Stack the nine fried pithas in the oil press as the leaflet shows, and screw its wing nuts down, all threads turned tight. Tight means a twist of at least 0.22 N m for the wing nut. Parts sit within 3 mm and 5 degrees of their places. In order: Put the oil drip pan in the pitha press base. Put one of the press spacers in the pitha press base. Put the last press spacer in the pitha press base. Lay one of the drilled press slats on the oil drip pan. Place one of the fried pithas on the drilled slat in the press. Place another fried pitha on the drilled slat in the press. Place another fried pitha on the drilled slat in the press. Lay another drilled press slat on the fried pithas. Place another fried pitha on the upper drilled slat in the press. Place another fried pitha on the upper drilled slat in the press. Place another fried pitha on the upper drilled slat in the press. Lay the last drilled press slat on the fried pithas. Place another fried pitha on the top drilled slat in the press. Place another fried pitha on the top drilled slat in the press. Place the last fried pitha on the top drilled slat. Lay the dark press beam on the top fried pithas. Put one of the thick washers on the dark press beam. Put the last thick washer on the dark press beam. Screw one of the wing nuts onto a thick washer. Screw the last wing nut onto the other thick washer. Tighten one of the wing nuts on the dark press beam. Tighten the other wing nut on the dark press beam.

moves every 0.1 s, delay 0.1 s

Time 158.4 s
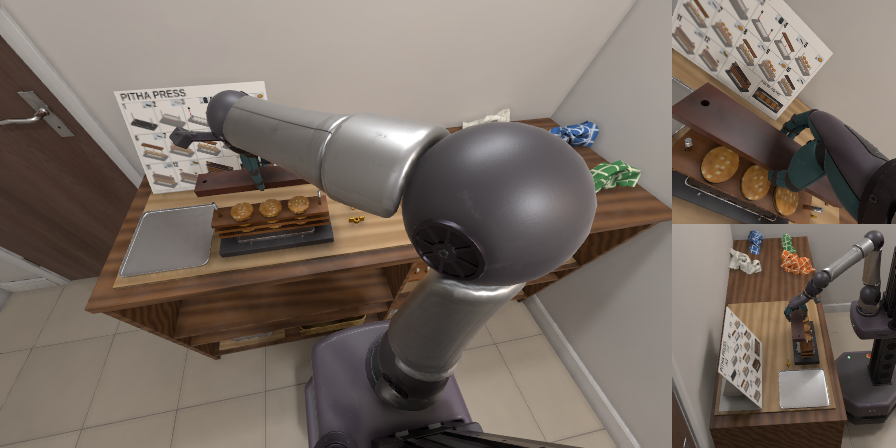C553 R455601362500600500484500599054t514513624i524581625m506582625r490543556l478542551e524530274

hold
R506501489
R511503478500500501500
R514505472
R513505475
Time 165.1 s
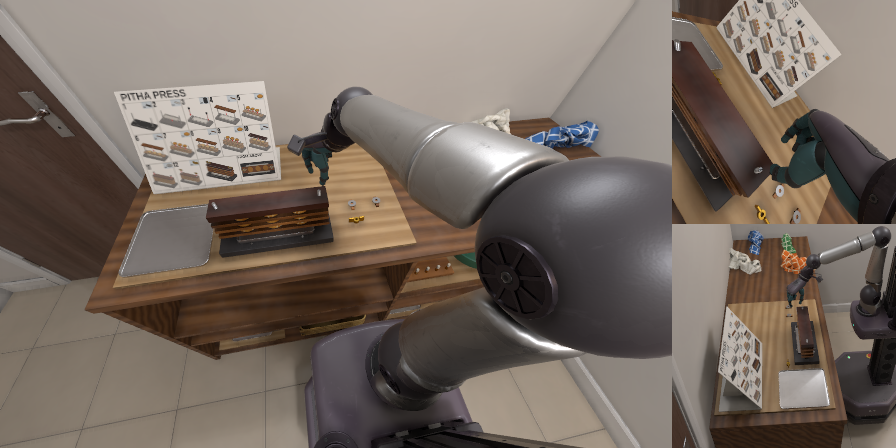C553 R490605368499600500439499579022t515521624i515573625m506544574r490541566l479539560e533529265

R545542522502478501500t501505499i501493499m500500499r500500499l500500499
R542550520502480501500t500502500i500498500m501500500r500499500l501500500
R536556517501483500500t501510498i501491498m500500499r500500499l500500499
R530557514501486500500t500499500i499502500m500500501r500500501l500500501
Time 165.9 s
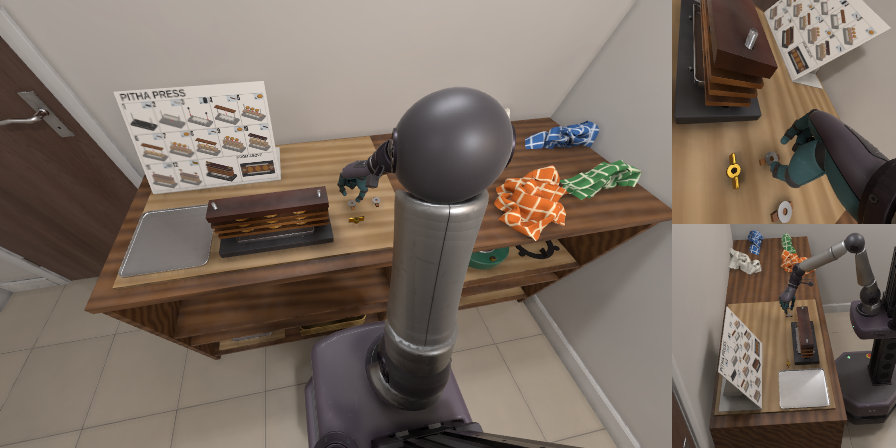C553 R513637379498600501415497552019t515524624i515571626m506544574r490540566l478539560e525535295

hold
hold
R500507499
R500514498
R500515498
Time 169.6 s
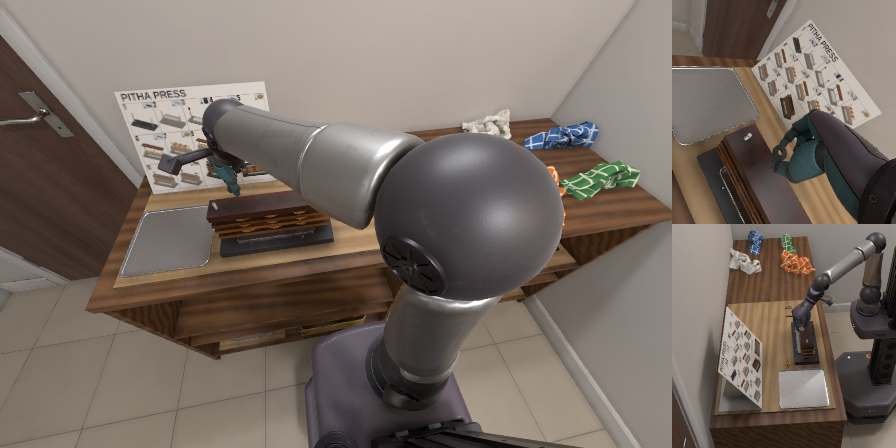C553 R437603354499600502437497577010t515529625i515565625m506544569r490541561l479540555e518531272

hold
R499500498
hold
hold
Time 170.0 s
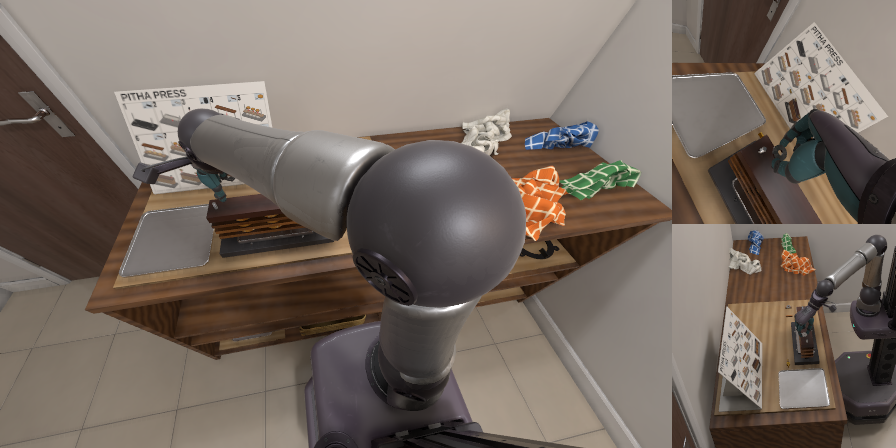C553 R431604351498600503438497579010t515529625i515565625m506544569r490541561l479540555e514531271

R496500495499501500500
R491502491
R489504489
R491506491
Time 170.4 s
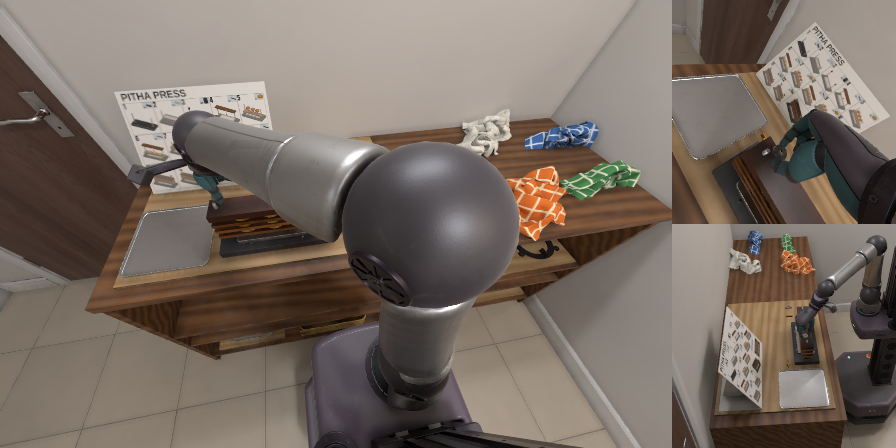C553 R429605349498600502439498579010t515529625i515565625m506544569r490541561l479540555e514531271

R495505494
R498504497
R500504499
R501504500
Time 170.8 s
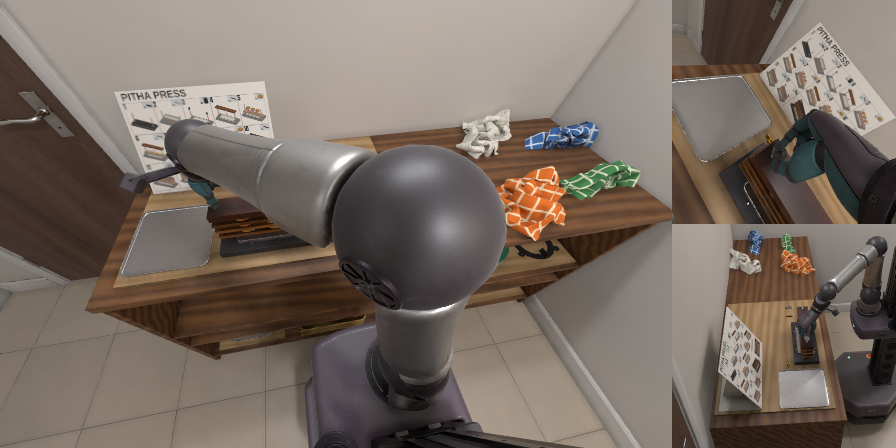C553 R427607348498600502439498579010t515529625i515565625m506544569r490541561l479540555e512532271

R501505499
R501505499
R501505499
R502505499
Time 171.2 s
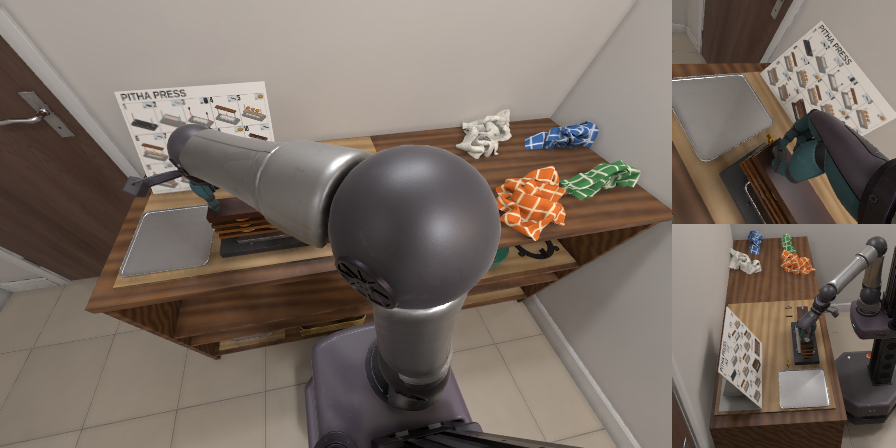C553 R427609348498600502439498579010t515529625i515565625m506544569r490541561l479540555e511532271

hold
Rt500505499i501495499r500500499
R501500500t500502500i500498500r500500499
Rt500499500i500501500r500500501
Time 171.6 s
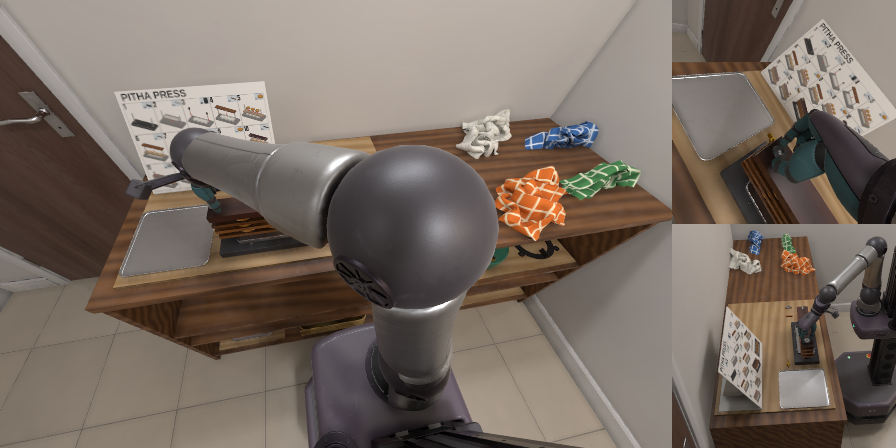C553 R427610348498600502439498579011t515529625i515565626m506544569r490541561l479540555e511532271

Rt500496500i500503500r500500501
Rt500494500i500505500
Rt500493500i500505500m500500502r500500502l500500502
Rt500494500i500503500m500499503
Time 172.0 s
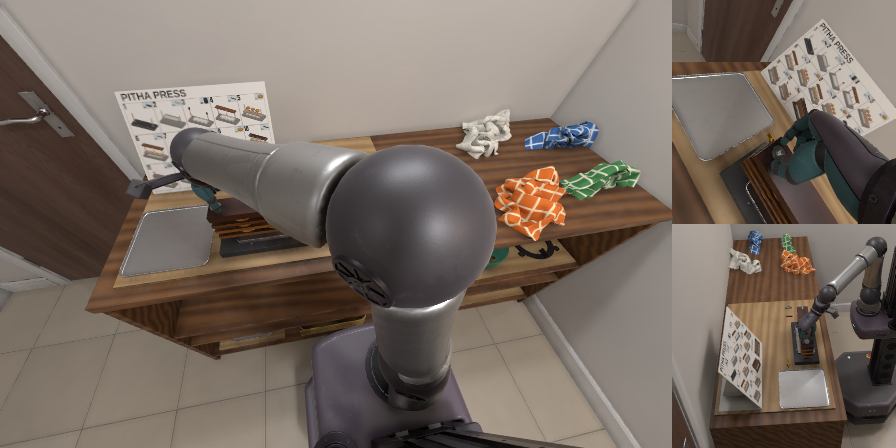C553 R427610348498600502439498579016t515525625i515569626m506544569r490541562l479540555e511532271

Rt500495499m500499504r500500502
Rm500500502r500500502l500500502
Rm500500502
Rt499500500m500501502r500500502
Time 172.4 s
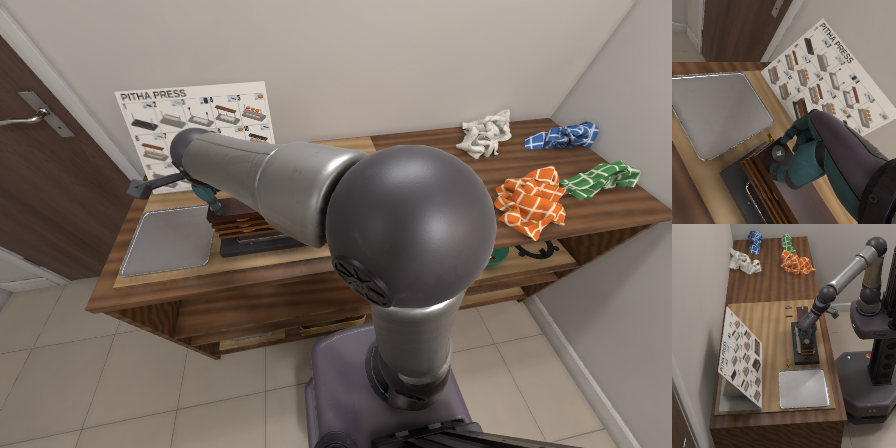C553 R427610348498600502439498579022t515520624i515571626m506543573r490541565l478540558e511532271

Rt500499500i500498499l501499501
Rt500503500i500495499m500500499r500500499l501499500
Rt500504500m500500497r500500497l500500498
hold
Rt500501501i500503501m500500502r500500502l500500501
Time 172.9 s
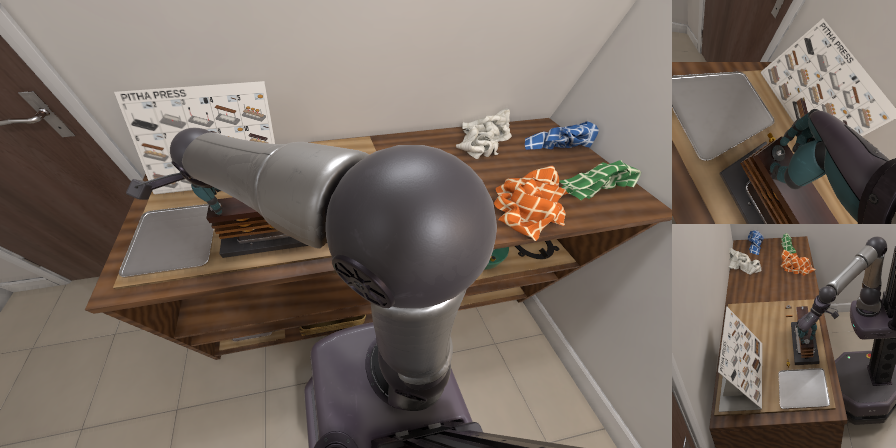C553 R427610348498600502439498579018t515523624i515567625m507543572r491541564l479540558e511532272

R501497500m500500502r499500502
R504487501500499500500i500503500m500500502
R509476504499497501500m500500501r500500501l500500501
R524475513498495502500
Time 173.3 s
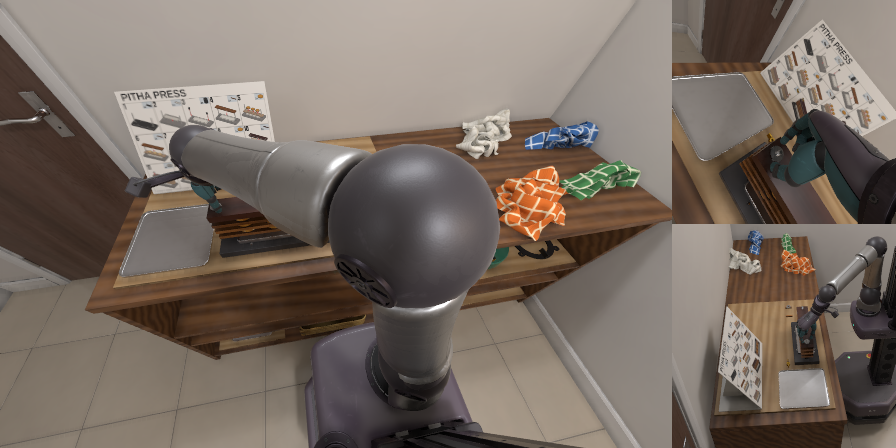C553 R427608348498600501439498579019t515523625i515570625m507543573r490541565l479539559e512532271

R540482523498493503500
R553492531497492502500
R559498533497492502500
R560503533498493502500
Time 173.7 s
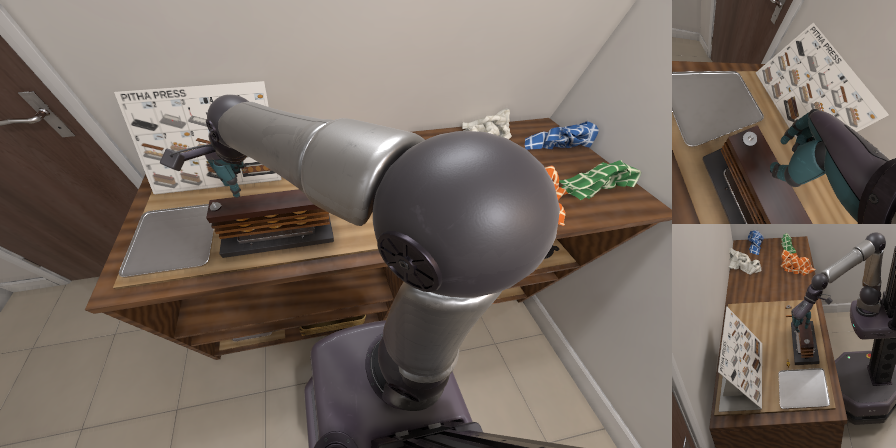C553 R440602356496600498433499574019t515523625i515571625m507543574r490541566l479539560e519531272

R561506531498493502500
R561508530498493502500
R561510529498494502500
R561512528499494502500
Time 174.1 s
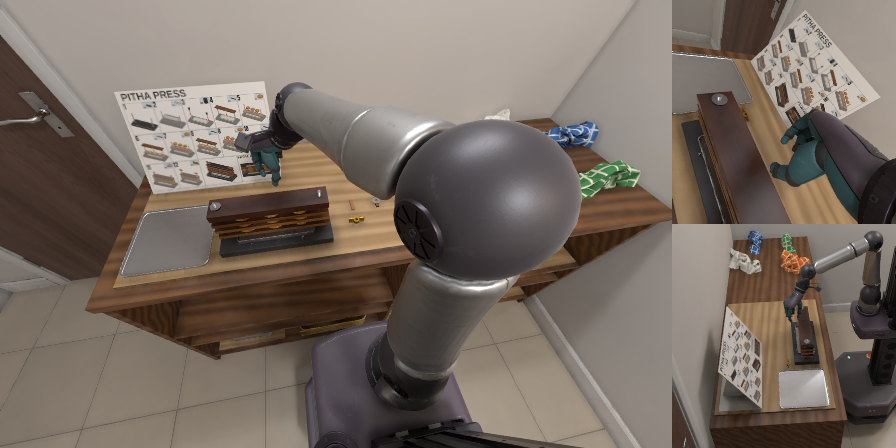C553 R461605366494600495427499568019t515523625i515571625m507543574r490541566l479539560e522530275

R562514527499494502500
R562516525498494502500
R562518524498494502500e495506527
R562520521498494501500
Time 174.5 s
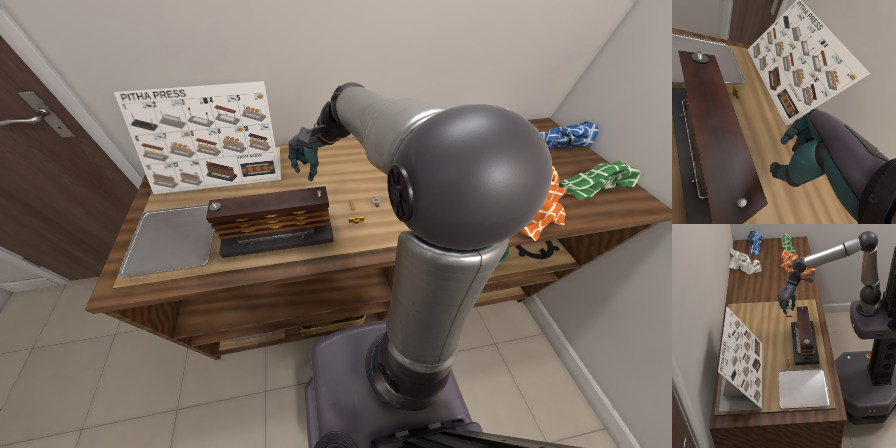C553 R482610375491599492422498563019t515523625i515571625m507543574r490541566l479539560e523531281

R562522519499495501500
R562525516499495501500
R561528514499495502500
R560531510498495502500
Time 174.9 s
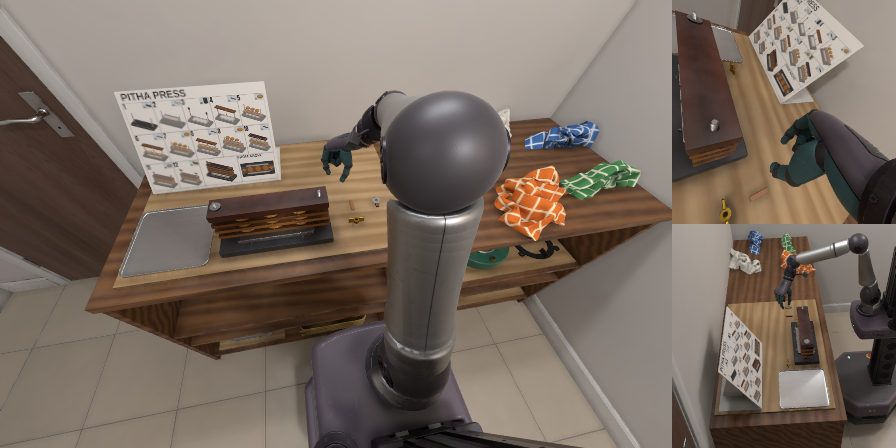C553 R503618382490599490419498558019t515523625i515571625m507543574r490541566l479539560e522534292

R558533506498496502500
R556536501499496501500
R552537497499496501500e512516532
R543534494
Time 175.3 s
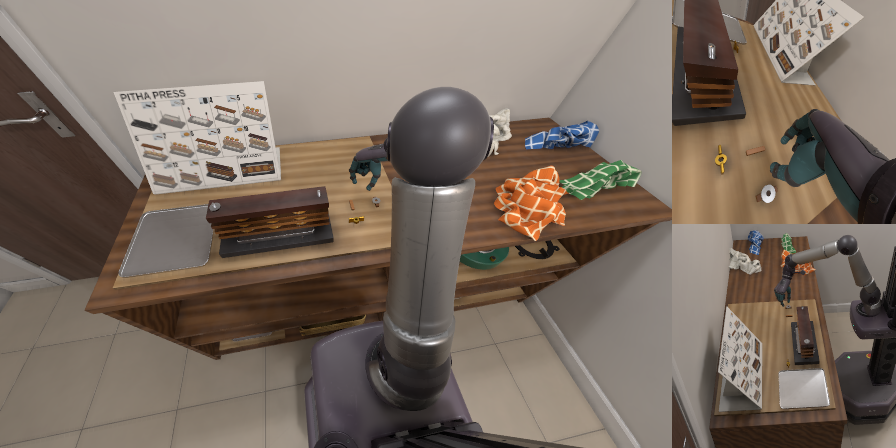C553 R525631384489599487415497553019t515523625i515571625m507543574r490541566l479539560e527540307

R533527494499498500500
R520516495
R509507497500499500500
R502502498
